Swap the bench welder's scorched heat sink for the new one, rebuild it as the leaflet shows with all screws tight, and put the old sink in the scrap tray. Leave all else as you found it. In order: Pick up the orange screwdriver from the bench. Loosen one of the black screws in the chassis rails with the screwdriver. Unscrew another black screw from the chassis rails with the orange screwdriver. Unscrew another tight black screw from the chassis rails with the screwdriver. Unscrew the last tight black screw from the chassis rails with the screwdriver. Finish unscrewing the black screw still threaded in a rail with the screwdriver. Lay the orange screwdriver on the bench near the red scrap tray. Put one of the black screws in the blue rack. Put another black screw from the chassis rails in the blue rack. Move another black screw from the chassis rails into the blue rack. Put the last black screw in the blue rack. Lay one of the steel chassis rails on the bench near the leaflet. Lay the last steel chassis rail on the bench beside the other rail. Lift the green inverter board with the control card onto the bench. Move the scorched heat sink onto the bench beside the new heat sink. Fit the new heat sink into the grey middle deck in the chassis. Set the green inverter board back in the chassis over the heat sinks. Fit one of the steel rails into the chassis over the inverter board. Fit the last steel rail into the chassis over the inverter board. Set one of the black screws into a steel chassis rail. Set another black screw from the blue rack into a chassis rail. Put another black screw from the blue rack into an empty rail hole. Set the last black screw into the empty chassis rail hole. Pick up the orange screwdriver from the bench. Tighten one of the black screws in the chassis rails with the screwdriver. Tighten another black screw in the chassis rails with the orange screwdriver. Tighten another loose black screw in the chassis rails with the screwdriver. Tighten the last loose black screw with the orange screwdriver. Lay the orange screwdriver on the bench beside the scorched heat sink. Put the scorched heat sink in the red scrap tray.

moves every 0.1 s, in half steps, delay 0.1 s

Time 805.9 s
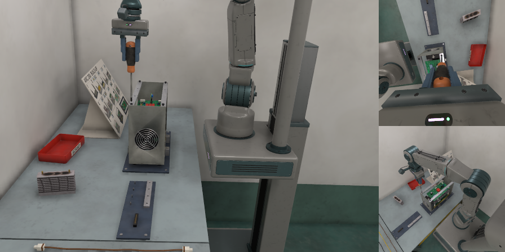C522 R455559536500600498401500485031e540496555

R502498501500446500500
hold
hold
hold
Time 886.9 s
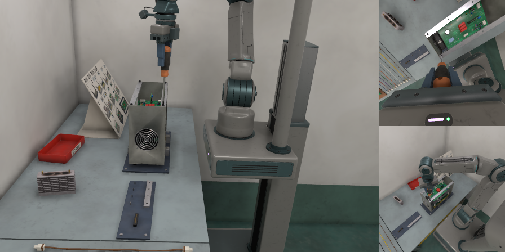C522 R482561537498600500542501591032e548500597

R500504500503524500500e498498496
R500504500503518500500
hold
R499504502500504500500
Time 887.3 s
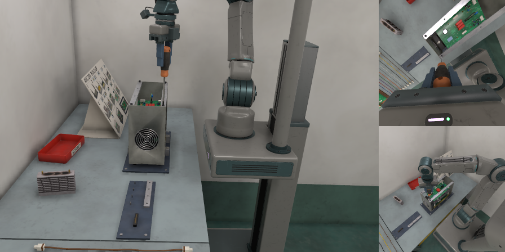C522 R482561537498600501551500586032e547500596

hold
hold
R500502500502514501500
R502502501502524501500e501500498
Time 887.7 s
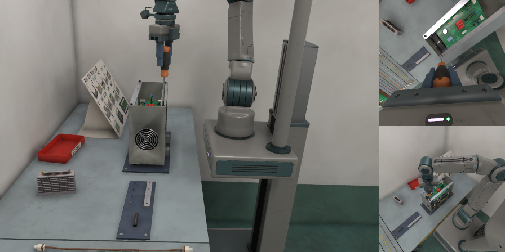C522 R482561537498600501554500584032e547500596

R502502501500520500500
hold
hold
R500502500
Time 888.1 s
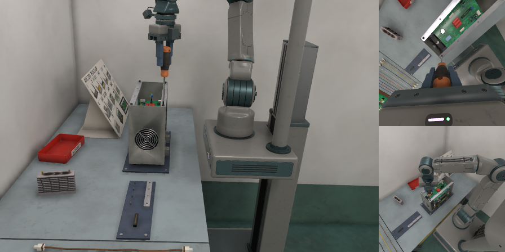C522 R482561537498600501560501580032e547500597

R500502500501504498500
R500502500501514498500
R502502501501522498500
R502502501500518500500
